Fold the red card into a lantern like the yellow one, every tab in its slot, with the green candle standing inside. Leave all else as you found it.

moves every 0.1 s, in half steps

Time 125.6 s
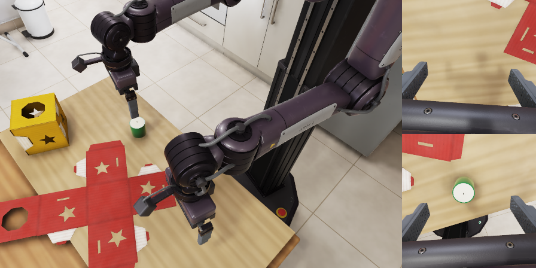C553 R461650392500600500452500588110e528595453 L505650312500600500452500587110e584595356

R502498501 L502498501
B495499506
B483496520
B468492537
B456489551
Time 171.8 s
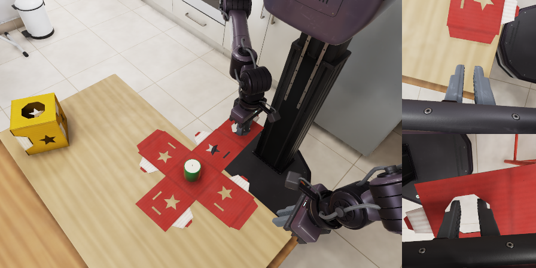C553 R548685395500600500430500428022e541629486 L556660315467591524559500581012e647588322

R522498480498480500500
R514498489
hold
hold
R500500502
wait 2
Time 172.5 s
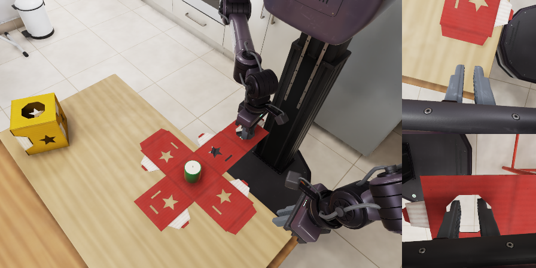C553 R551685393500600499434499425022e540630482 L556660315467591524559500581012e647588322

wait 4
R500494502 L500494502
R500484502e504486499 L500482502e498488500
R500468502e504468499 L500466502e498470500
R499454502e504458499 L501454504e498460500
R499446502e506458499 L501448504e498456499
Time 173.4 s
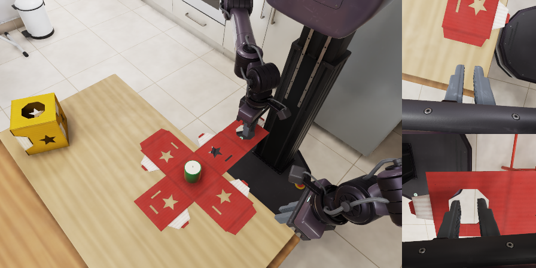C553 R551678392500600499434499425022e541624482 L556654315467591524559500581012e647583322

R500452502e504460499 L501452504e498458499
R500458502e501460498 L500456502e498460499
R499460502e500460498 L500460502e498462500
R499466502e498460499 L499466502e496464501
R500482502e496468499 L499480504e496474501
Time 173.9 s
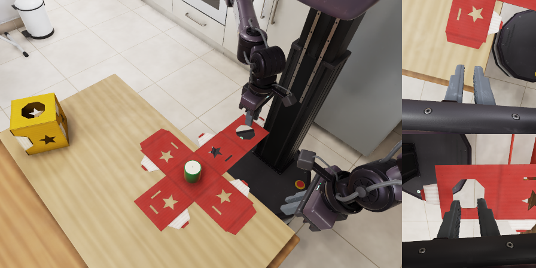C553 R551666392500600499434499425022e541613482 L556642315467591524559500581012e647571322

R500496502e498486499 L501494504
Re502500500
hold
hold
R491490506486494503510
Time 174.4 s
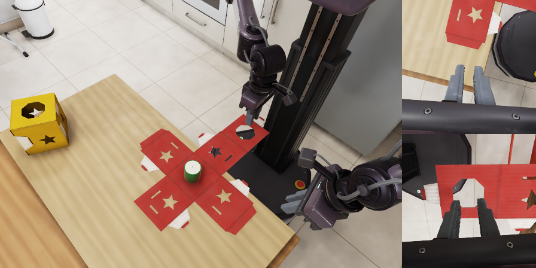C553 R551666392500600499434499425022e541611482 L556642315467591524559500581012e647570322

R484484510471488509500 L499498504498500500500
R475488516467486510500 L495508515490500502500
R469498517467486508500 L494518526484500504500
R470504519467484508500e342430520 L495520532482500504500
R470506519467484508500e361422512 L495520530481500505500
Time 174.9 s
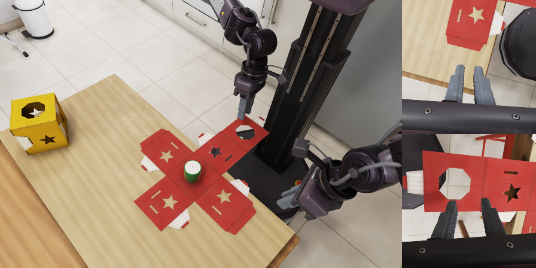C553 R544664396494595470446472421032e507600492 L555645319465592515559509580012e650570323

R468506520467486508500e400428511 L495522530481500505500
R468504522467486508500 L495522530481500506500
R468502522467486510500 L495520530481500506500
R468504522465486510500 L495520530481500505500
R468504520465486510500 L493520530481500505500
